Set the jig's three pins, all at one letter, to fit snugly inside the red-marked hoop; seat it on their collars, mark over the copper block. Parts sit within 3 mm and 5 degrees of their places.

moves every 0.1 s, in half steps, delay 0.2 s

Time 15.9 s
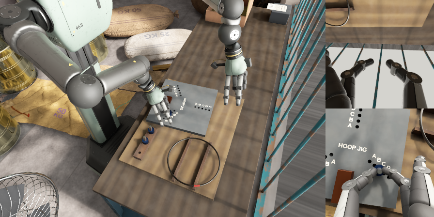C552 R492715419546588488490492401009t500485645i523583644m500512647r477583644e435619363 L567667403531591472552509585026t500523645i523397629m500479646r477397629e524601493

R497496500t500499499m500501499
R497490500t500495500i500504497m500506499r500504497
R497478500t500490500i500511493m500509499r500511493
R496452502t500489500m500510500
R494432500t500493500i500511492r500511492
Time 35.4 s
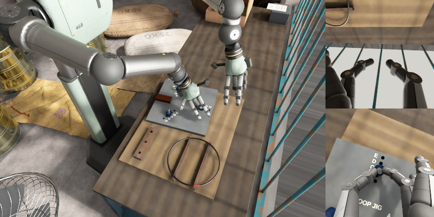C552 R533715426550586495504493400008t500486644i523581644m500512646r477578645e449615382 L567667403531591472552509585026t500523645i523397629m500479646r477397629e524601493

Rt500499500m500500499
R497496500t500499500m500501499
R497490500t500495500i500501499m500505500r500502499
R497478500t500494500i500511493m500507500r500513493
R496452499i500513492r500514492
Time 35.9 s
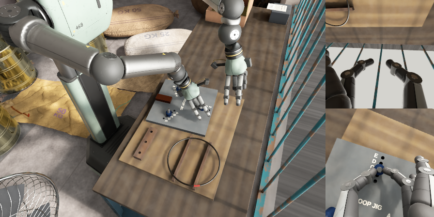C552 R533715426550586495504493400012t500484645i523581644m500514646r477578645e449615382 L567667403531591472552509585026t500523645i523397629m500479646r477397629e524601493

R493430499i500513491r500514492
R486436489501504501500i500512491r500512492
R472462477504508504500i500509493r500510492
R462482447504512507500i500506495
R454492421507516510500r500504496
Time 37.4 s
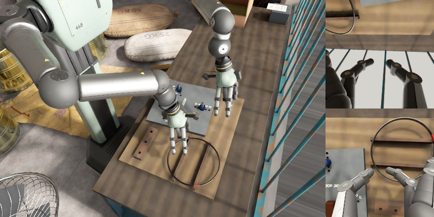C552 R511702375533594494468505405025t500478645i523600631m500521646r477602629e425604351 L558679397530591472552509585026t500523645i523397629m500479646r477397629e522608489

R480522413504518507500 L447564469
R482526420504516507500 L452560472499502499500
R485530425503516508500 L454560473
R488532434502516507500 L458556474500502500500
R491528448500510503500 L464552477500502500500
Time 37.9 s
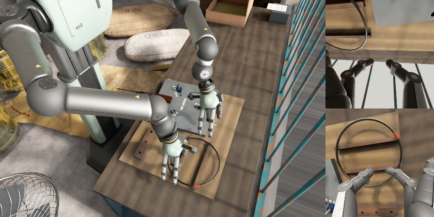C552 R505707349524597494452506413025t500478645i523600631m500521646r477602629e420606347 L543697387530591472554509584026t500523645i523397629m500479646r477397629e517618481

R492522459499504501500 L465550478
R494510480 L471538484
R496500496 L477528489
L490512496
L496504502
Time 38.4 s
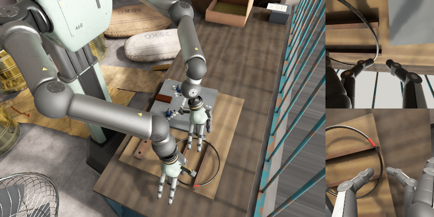C552 R502715335520598493445505417025t500478645i523600631m500521646r477602629e421610349 L534711381530591472555508583026t500523645i523397629m500479646r477397629e510626474

hold
hold
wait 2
R499496504 L499496504
R500496506
hold
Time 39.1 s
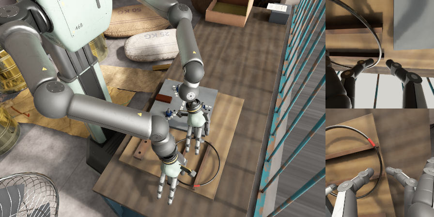C552 R502714335520598493445505417025t500478645i523600631m500521646r477602629e421610349 L532713380530591471555508583026t500523645i523397629m500479646r477397629e509627473

hold
hold
R497512497t500503500i500502498m500497500 L503510500t500497500m500503500
R498528493t500504500m500496500 L507524496t500495500m500504500
R500532494t500504500 L504528496m500504500
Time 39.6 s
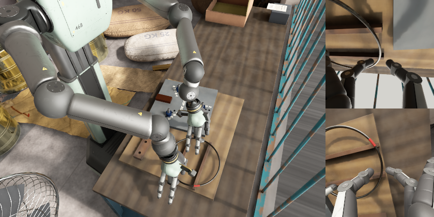C552 R503714335520598492445505417025t500478645i523600631m500521646r477602629e421610349 L533713380530591471555508583026t500523645i523397629m500479646r477397629e509627473

R500526500t500504500m500496500 L500522500t500495500m500504500e490504488
R497514503t500504500m500496500 L499512504t500495500m500504500
R497506503t500504500m500496500 L499504504t500495500m500504500
Rt500504500m500496500 Lt500495500m500505500
R499498504t500504500m500496500 Lt500495500m500504500
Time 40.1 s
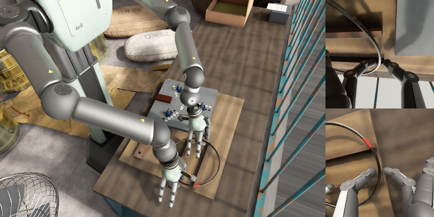C552 R503721334520598493445505417014t500483645i523600632m500515646r477602629e423614351 L534720379530591471555508583014t500516645i523397629m500485646r477397629e507629471

Rt500504500m500496500 Lt500495500m500505500
Rt500504500m500496500 Lt500495500m500505500
Rt500504500m500496500 Lt500495500m500505500
Rt500501500m500499500 Lt500499499m500503499
Rt500503498i500502498m500494497r500498502 Lt500496497i500504503m500507496r500504503
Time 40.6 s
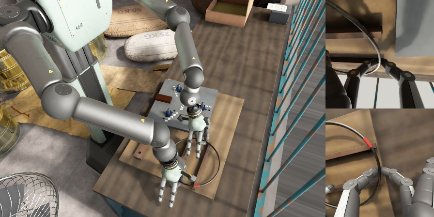C552 R503722334520598493445505417005t500488645i523600632m500510647r477602629e423614351 L533720379530591471555508583003t500511645i523397629m500490647r477397629e507629471

Rt500505497i500498502m500490495r500494505 Lt500494497i500506505m500510495r500506505
Ri500495504 Li500506505r500506505
Rt500506498i500493505r500494505 Lt500494498i500506505r500506505
Ri500493505m500491497r500494505 Li500506505r500506505
Ri500493504r500493505 Li500507505r500507505
Ri500493504r500493505 Li500507504r500507504
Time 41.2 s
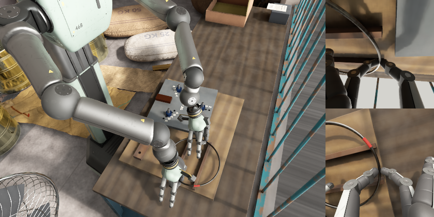C552 R503722334520598493445505417002t500489644i523595636m500509646r477597634e423614351 L533720379530591471555508583000t500510644i523404634m500492646r477404634e507629471

Ri500493504m500491496r500493504 Li500507504r500507504
R499494501i500493504r500493504 L500496503i500507504r500507504
R497482503i500493503r500493504 L500484503i500507504r500507504
R499466504r500493504 L499468504i500507504m500508497r500507504
R496448507500502500500i500496502r500494503 L499448507500502500500t500497499i500504502r500504502
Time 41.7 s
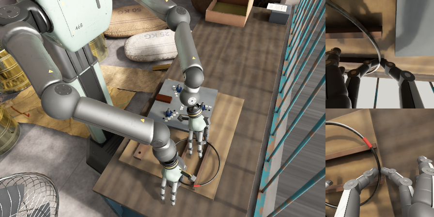C552 R503721334520598493445505417002t500489645i523584642m500509646r477587641e423614351 L533720379530591471555508583000t500509645i523414641m500492646r477414641e507629471

R493434516 L499436513500504500500t500496498m500505498
R490434534500506500500 L504436528500508500500i500502501m500506497r500502501
R486442556500512500500r500498501 L504444542500512500500m500507497
R482462577500518500500 L507462559500516500500i500502501r500502501
R479480593500522500500 L509480569500520500500
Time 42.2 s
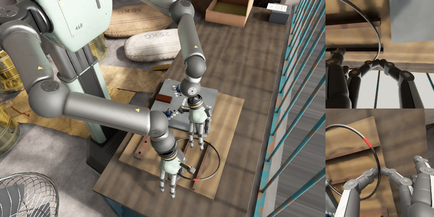C552 R502708337520598492443505418002t500489645i523578645m500508646r477579645e419606347 L534707381529591470558508581000t500508644i523420644m500494645r477420644e513623476

R479492598501522501500 L509494572500522503500t500498499m500503499
R479496601501522501500 L509498572500522503500t500498500i500496498m500502500r500496498
R481502608501522501500 L509500572500522500500t500499499i500492496r500492496e522488576
R479502607500522500500 L506500572500524500500t500499499i500491495m500502499r500491495e518488574
R479500604500522500500t500498502i500525484m500504502r500525484e538508527 L505498571501524501500t500498499i500493496r500493496
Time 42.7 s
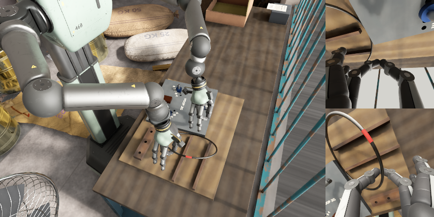C552 R496703361518598488428505431000t500492644i523578645m500506645r477578645e418605346 L536701398523591465571509570000t500508644i523421645m500494646r477421645e522621497

R479498604500522500500t500502502e551490537 L506498569501522501500i500495497m500503499r500495497
R480498602501524501500t500503501e559474545 L505498568500522500500m500503499
R482498604501524501500t500501499m500497499e567466557 L503500566500522500500i500498498r500498498
R482500604500522500500t500503497i500500499m500491496r500499500e567464563 L503498566499522501500i500498499r500498499
R482500607500522500500t500503497i500495504m500486494r500495504e567470572 L502498565499522501500
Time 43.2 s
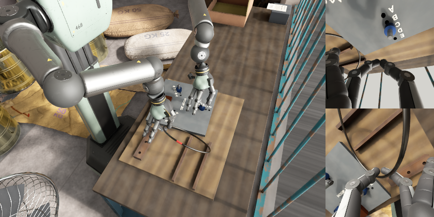C552 R491703388516598485415505447000t500492645i523600631m500510647r477600631e430604355 L538701417515591461585508553000t500508644i523411639m500494646r477411639e525618517

R482498604501522501500t500505497i500492506r500492506e563474579 L499500565500522500500
R485498598501522501500i500494505m500493497r500494504e555480579 L499498562500522500500e497496527
R484508587500520500500i500496503r500497502e548496578 L499506554501520501500
R487516575501516499500t500504499m500493498e536494567 L498514542500516500500
R493522545503510500500t500503499i500500499m500494498e524504547 L498522528
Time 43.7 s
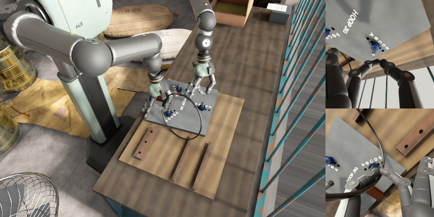C552 R488703413512598482407505464000t500493644i523592638m500506645r477592638e447596375 L539701433507591459593509536000t500508644i523409638m500494646r477409638e524615535

R493526519501506501500t500501500i500502498m500497499r500505497 L496526513500504500500
R495520506t500502499i500503497m500496498r500506496 L497516500
R492512503t500503499m500495498
Rt500505498m500494498
Ri500504497r500500499
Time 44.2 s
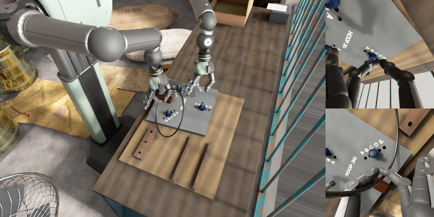C552 R486707427511597479404505473000t500491644i523588641m500506645r477589640e453597387 L539707441503591459596509526000t500508644i523409638m500494646r477409638e522616540

Rt500506498i500503498m500493497r500498501
Ri500502499r500497502
Rr500493504
Ri500501499 L497498497
hold
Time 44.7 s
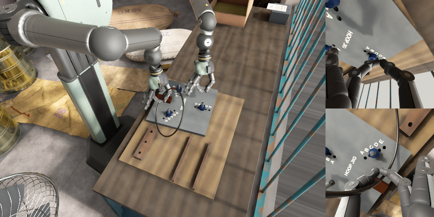C552 R486707427511597478404504472000t500491644i523588641m500506645r477591639e454597388 L539707441503591458596509526000t500508644i523409638m500494646r477409638e522616540

Rr500495503 L497496497
Ri500497502r500495502
hold
R494504497
R498496493507504498500r500498501
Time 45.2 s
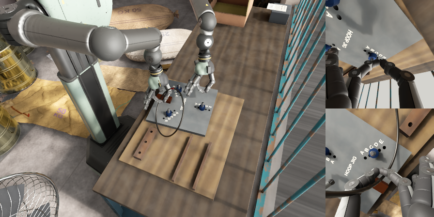C552 R486707427511597478404504472000t500492644i523588640m500506645r477582644e454597388 L539707441503591458596509526000t500508644i523409638m500494646r477409638e522616539

R502484489508504497500i500500499
R507472481507504496500
R512462473505504494500i500499500
R516454463503504494500t500503499i500496502m500494498
R516452454500502494500t500504499i500495503m500493498r500501499
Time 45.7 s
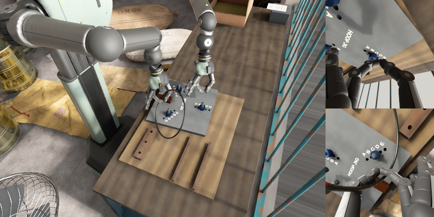C552 R487704425512597480404506473000t500492644i523585642m500506645r477578645e452594384 L539707441503591459596509526000t500508644i523409638m500494646r477409638e522616539

R514454447500502494500t500503499i500497502m500494498r500503499
R512456443500502494500t500504498m500493497
R511460439500500494500i500501499m500494497r500503499
R508464439500500494500t500505498m500493497
R508466436500502494500t500504499m500494498
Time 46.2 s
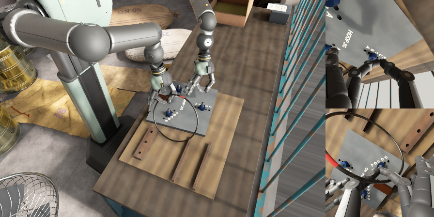C552 R492692412516597480404511475000t500492644i523582644m500506646r477581644e445586374 L539707441503591458596509526000t500508644i523409638m500494646r477409638e522616540

R507468435500502494500t500503499m500495498
R504472435500500494500i500502499m500496498r500502499
R501474435498500496500t500504499i500503499m500494498r500503498e462480467
R499474434498502496500t500504498i500502499m500493497
R499476431498502496500t500505498i500499500m500492497r500500499 L497498500
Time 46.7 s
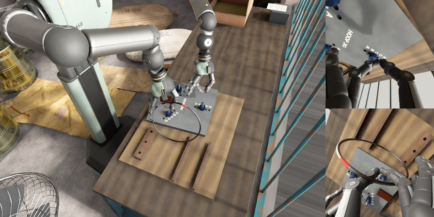C552 R495684395521596480404516476000t500492644i523582643m500506646r477582644e435580362 L539707441503591458596509526000t500508644i523409638m500494646r477409638e522616540

R498478429500500494500t500506497i500498501m500491496r500498501
R498482429500500494500t500506498i500496502r500496502
R497490453t500504499i500498501m500494498r500498501
R497496483t500502499i500502499m500496498r500502499
Ri500506497r500506497
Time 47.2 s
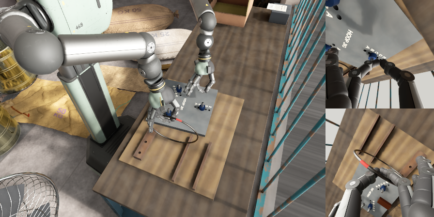C552 R496678376525595479405520476000t500492644i523583643m500506646r477582643e424577353 L539707441503591458596509526000t500508644i523409638m500494646r477409638e522616540

Rt500503499i500507496r500507496
Ri500505497r500506497
R499498504i500504498r500504498
R503496514i500503498r500503498
R508494527
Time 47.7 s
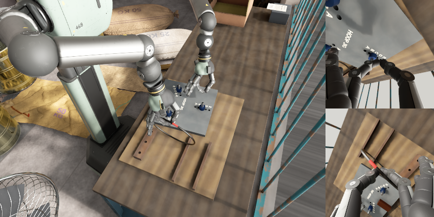C552 R496678374525595479405520476000t500492645i523588640m500506646r477587640e423576352 L539707441503591458596509526000t500508644i523409638m500494646r477409638e522616540

R512494536
R512494539m500494498
R509490531t500504498i500498501m500493497r500498501
R505478518t500505498i500496502m500492497r500496502
R502468507503504497500i500494503m500491497r500495503
